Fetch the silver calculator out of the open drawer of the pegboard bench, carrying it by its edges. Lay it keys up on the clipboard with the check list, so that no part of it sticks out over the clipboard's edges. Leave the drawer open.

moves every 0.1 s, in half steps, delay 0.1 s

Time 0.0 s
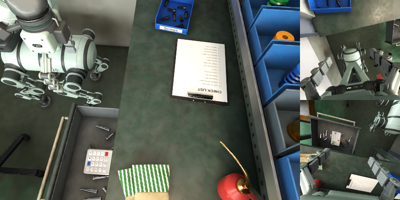C562 R443611329500600500506500600116e406567404 L461606448500600500494500400116e417569517

hold
R500506497500490497500
R499518490499476496500
R499534483499458493500
R499548477499442490500e473486481
R498560470497430487500e464484470
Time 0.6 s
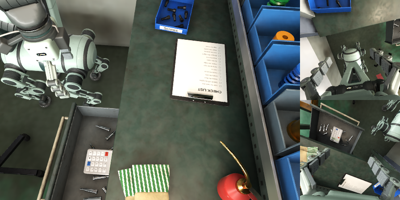C562 R442618325505600500476501597116e403565402 L461606448500600500494500400116e417569517

R497568466495426485500e476490468
R499572464493424485500e487498469
R500572463490424485500e495502470
R499572464487424485500e496506467
R499574464485424486500e493506461
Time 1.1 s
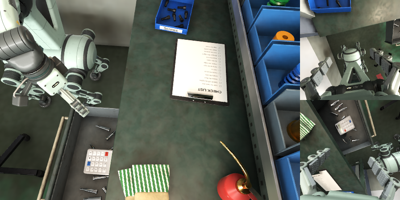C562 R442640315520598502414516549116e399564392 L461606448500600500494500400116e417569517

R500574466484424485500e496510459
R501572465481424484500e492510454
R501574465479426484500e493514451
R503572466477426483500e498518452
R504574468476426484500e494522447
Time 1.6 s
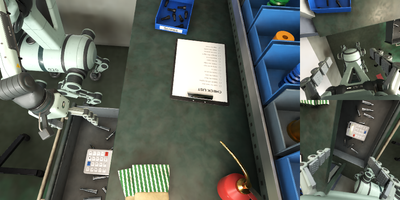C562 R442661305533594503408532477116e397568378 L461606448500600500494500400116e417569517

R504574468473428484500e486524441
R505574469473428484500e480526436
R508574469470428483500e477530433
R508574469467430483500e484536438
R509574471467434483500e480542436
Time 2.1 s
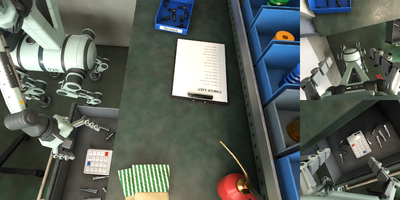C562 R444682296544590504452528417116e392577360 L461606448500600500494500400116e417569517

R512572474469440485500
R513568476471448485500
R513558481477458488500
R512546487482470492500
R511534491488482495500
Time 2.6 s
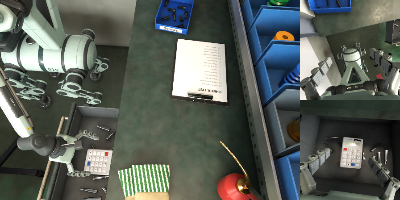C562 R448697291552586505490512401116e385589345 L461606448500600500494500400116e417569517

R508524494493492498500
R506516495
R505510496499500498500
R502508499
hold
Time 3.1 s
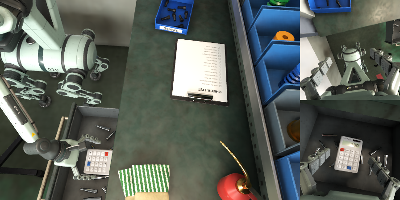C562 R449702290553585504494509401116e384593342 L461606448500600500494500400116e417569517

R501502502
hold
hold
hold
R502510499
R503524500
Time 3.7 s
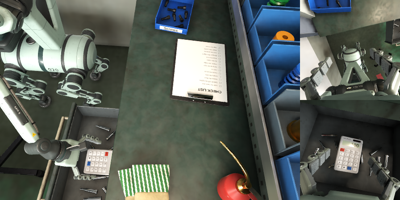C562 R449704290553585504494509401116e384594341 L461606448500600500494500400116e417569517

R504540502500500503500
R504550502
R503546503
R500536503
R500526503
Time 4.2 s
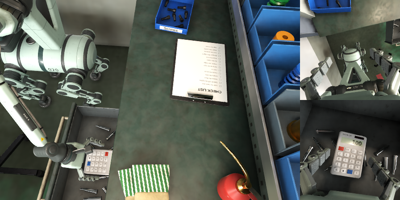C562 R450714291551586504494509401116e386601338 L461606448500600500494500400116e417569517

R501520502
R500512500
hold
hold
R500500500500500500469
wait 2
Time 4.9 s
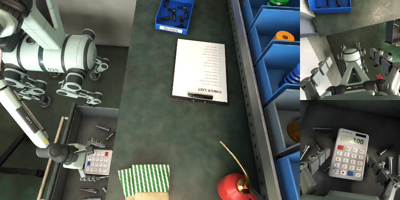C562 R450717291552586504494508401116e386603337 L461606448500600500494500400116e417569517

hold
hold
hold
hold
hold
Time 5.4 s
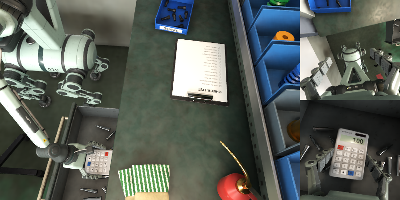C562 R450717291551586504494508400099e386602337 L461606448500600500494500400116e417569517

hold
hold
R500486503
R498468501
R494446500
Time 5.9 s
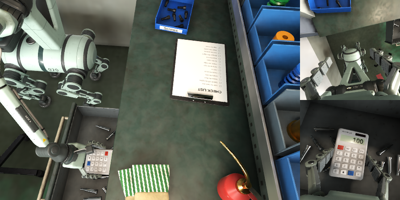C562 R450712291552586504494508401099e385600338 L461606448500600500494500400116e417569517

R484430500
R473414505
R465404509e503430553
R470402520501500502500e528428573
R482402534e541432586
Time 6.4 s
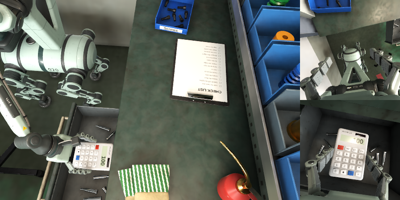C562 R443690294552586504493508401099e385583351 L461606448500600500494500400116e417569517

R492406549e545438596
R501410560e543446600
R508414564e533452601
R513416565500500500500e522456597
R527422569498500501500e532470602
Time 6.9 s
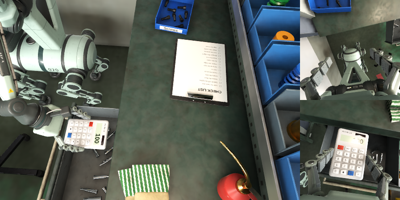C562 R444663311552586502493507401099e394568377 L461606448500600500494500400116e417569517

R541432573498500501500e535480602
R558448571498502501500
R570458569
R580470566499500498500
R584480562499500498500
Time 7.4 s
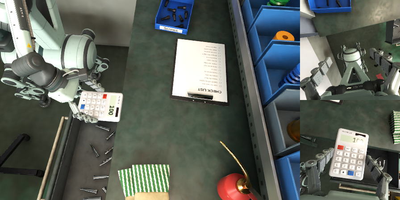C562 R460652328551586500491506401099e403565402 L461606448500600500494500400116e417569517

R589488558497502500500
R592494555
R592498553499502498500
R592498553497502497500
R592498553
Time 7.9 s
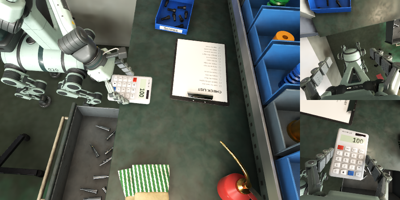C562 R488650345551586497489503401099e413572415 L461606448500600500494500400116e417569517

R594498554497502500500
R594500551497502500500
R592500553e531534521
R592498553497502497500e530534517
R594496551
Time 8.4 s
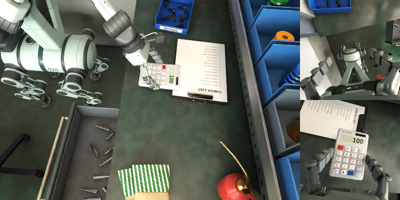C562 R514650360550586494487501401099e424582423 L461606448500600500494500400116e417569517

R594498551497502497500
R593500550496502498500
R593500550
R593502550
R583508545
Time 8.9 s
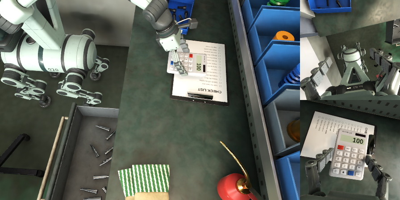C562 R537651373550586492486499401099e434598422 L461606448500600500494500400116e417569517

R571514540
R550518528499500496500
R531518515
R515512505
R506506500
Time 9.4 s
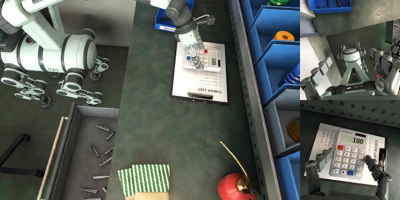C562 R550656380551586492486499401099e440608417 L461606448500600500494500400116e417569517

R502502499
R500502500
R500500500
hold
hold
hold
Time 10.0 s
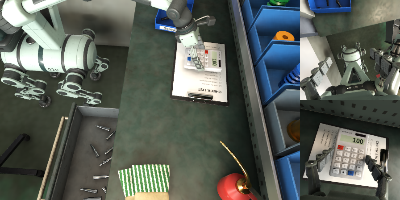C562 R550656380551586492486499401099e440608417 L461606448500600500494500400116e417569517

R500512500
R500526500
R500534500
R500532500
R500526500
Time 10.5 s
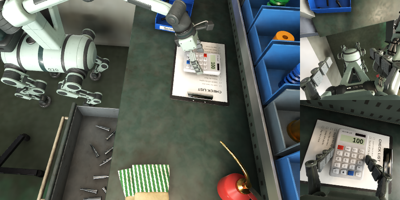C562 R550664380551586492486499401099e440610419 L461606448500600500494500400116e417569517

R500516500
R500508500
hold
hold
R500502500500502500517
hold
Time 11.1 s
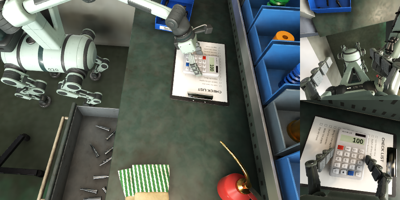C562 R550665380551586491485499401099e441611419 L461606448500600500494500400116e417569517

hold
hold
R500500500
hold
R500498500
R494488500
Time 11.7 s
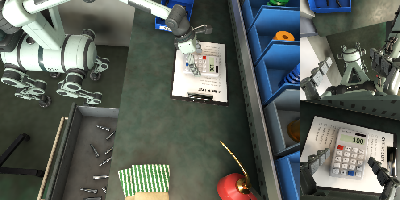C562 R550665380551586491485499401116e441611419 L461606448500600500494500400116e417569517

R486476502
R477460504
R473446505
R471432503
R474424501
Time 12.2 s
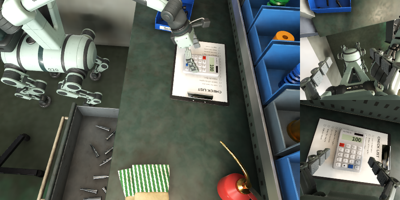C562 R544653381551585491485499401116e436602424 L461606448500600500494500400116e417569517

R479428500e482464494
R486440499
R490456498
R494470500
R497486500
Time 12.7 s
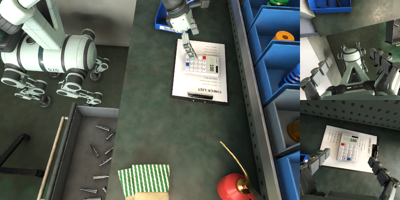C562 R540638381551586491485499401116e433596423 L461606448500600500494500400116e417569517

hold
hold
hold
hold
hold
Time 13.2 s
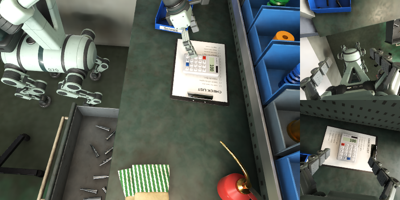C562 R540638381551586491485499401116e433596423 L461606448500600500494500400116e417569517

hold
hold
hold
hold
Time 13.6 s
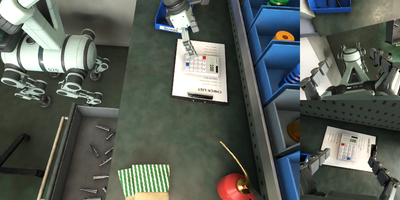C562 R540638381551586491485499401116e433596423 L461606448500600500494500400116e417569517

hold
hold
hold
hold
hold
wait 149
done
